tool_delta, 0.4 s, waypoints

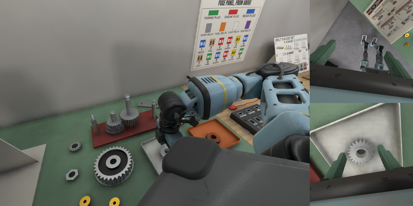R 48 464 341, 0 100 1, 40 1 -92, 72. L -414 95 -107, 0 100 0, 59 0 81, 110. Base. Head -54 36. Camera 493, 0 58 81, 100 0 0

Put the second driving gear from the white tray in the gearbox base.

R500500508500500499500 L499499500 B500500500 E505500
